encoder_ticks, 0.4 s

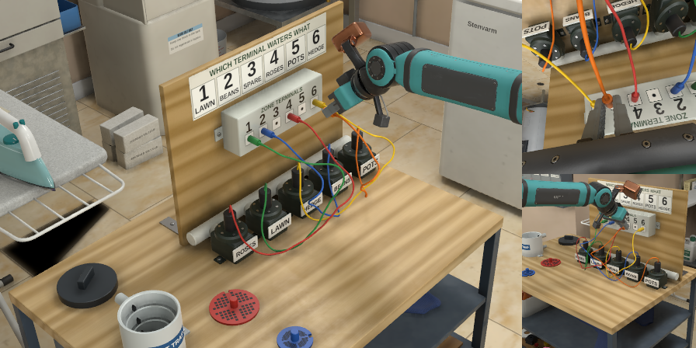R joints 18 -9 108 10 36 -14, 695 -181 251, 70 -12 -71, 17 99 0, 13. Camera -120 1182 1144, 50 -67 -55, -82 -57 -5
2252,1946,3279,2158,2460,1893,13

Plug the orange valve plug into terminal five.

2238,1989,3259,2152,2433,1905,0
